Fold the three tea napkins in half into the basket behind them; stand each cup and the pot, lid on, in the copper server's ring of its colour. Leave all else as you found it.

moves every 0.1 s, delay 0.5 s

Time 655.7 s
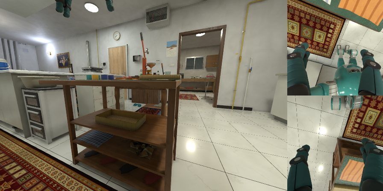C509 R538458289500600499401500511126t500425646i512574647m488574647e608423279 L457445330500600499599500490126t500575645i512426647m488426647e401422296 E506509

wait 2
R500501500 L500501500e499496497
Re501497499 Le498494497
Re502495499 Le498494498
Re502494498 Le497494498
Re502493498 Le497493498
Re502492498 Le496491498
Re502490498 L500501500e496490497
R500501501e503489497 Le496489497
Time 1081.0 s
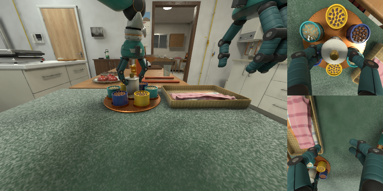C522 R552508306500600500500500400071t500455645i512544646m488544647e618454272 L486527350492599514587500550049t500534645i512467647m488468646e433449299 E500522

L500506500
L500506500
L500504500
L500503500
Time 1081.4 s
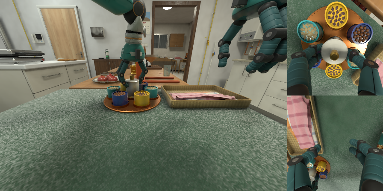C522 R552508306500600500500500400071t500455645i512544646m488544647e618454272 L486530350492599514587500550049t500534645i512467647m488468646e433450300 E500522

L500502500
hold
hold
L500501500499500500500t500493499i500506499m500504500
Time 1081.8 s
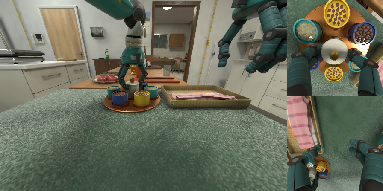C522 R552508306500600500500500400071t500455645i512544646m488544647e618454272 L486533350492599514586500550049t500534645i512467647m488468646e433452300 E500522

Lt500499500i500500501m500500501
Lt500502500i500498500m500498500
Lt500503500i500497500m500497500
L500500500t500504500i500497500m500496500
L500499500t500508500i500493500m500492500
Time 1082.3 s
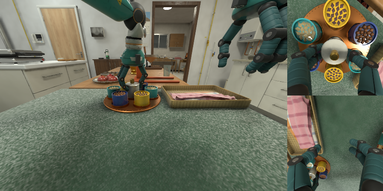C522 R552508306500600500500500400071t500455645i512544646m488544647e618454272 L486533350492599514586500550049t500534645i512467647m488468646e434452300 E500522

L499498499t500508500i500493500m500491500
L499497499
hold
L500498501
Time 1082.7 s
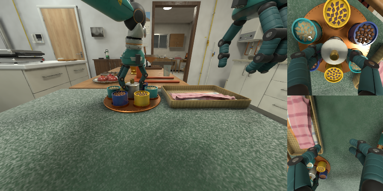C522 R552508306500600500500500400071t500455645i512544646m488544647e618454272 L486534350492599513586500550054t500536646i512464647m488466646e434453300 E500522

L499497501i500499500
L500496500
L500493499
L500489500
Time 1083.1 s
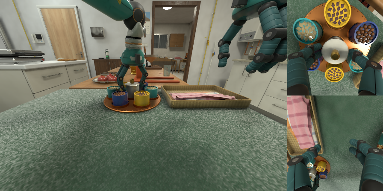C522 R552508306500600500500500400071t500455645i512544646m488544647e618454272 L485533350492599513587500550070t500544646i512457647m488457646e433452300 E500522

L500484500
L499481500
L498477499
L496475498
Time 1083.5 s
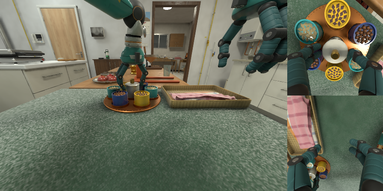C522 R552508306500600500500500400071t500455645i512544646m488544647e618454272 L485531350492599513586500550071t500545646i512457647m488457646e433451300 E500522

L491476495
L485478492
L477481488e476482489
L472483485
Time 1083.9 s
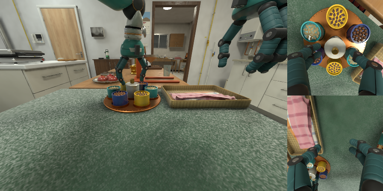C522 R552508306500600500500500400071t500455645i512544646m488544647e618454272 L485524350492599513586500550071t500545646i512457647m488457646e432447299 E500522

L471486484
L471488485
L472491485500501500500
L473493484500502500500
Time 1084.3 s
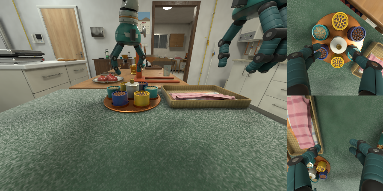C522 R552508306500600500500500400071t500455645i512544646m488544647e618454272 L480514347492599514587500550071t500545646i512457647m488457646e424440295 E500522

L473494484499504500500
L473494484499505500500
L473494484500506500500
L474495484500507500500
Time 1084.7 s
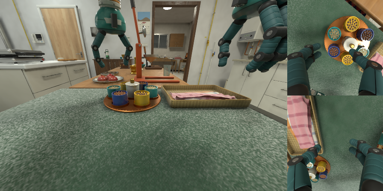C522 R552508306500600500500500400071t500455645i512544646m488544647e618453272 L467507340492599514587500550071t500545646i512457647m488457646e411435289 E500522

L475496484500507500500e476498480
L477497485499507501500
L480498487499507501500
L483500489500507500500
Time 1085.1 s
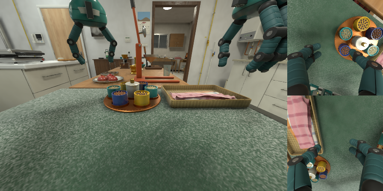C522 R552508306500600500500500400071t500455645i512544646m488544647e618453272 L455505333493599514590500544071t500545646i512457647m488457646e398434281 E500522

L486500491500505500500
L489500493499504500500
L493499496499503500500
L496500497
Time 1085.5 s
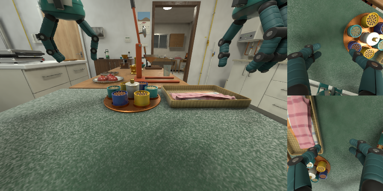C522 R552508306500600500500500400071t500455645i512544646m488544647e618454272 L445503326495599515594500534071t500545646i512457647m488457646e388434273 E500522

L498500498
hold
hold
hold
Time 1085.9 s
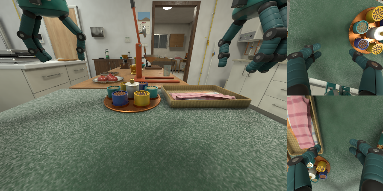C522 R552508306500600500500500400071t500455645i512544646m488544647e618454272 L439503322496599515596500527071t500545646i512457647m488457646e383435268 E500522

hold
hold
hold
hold
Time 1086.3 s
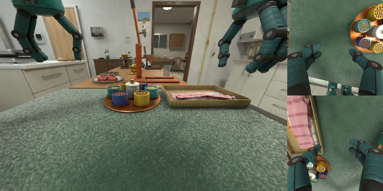C522 R552508306500600500500500400071t500455645i512544646m488544647e618454272 L438503322496599515597500526071t500545646i512457647m488457646e382436268 E500522

hold
hold
hold
hold
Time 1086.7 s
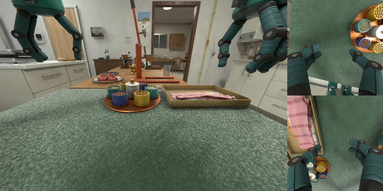C522 R552508306500600500500500400071t500455645i512544646m488544647e618454272 L438503322496599515597500526071t500545646i512457647m488457646e382436268 E500522

hold
hold
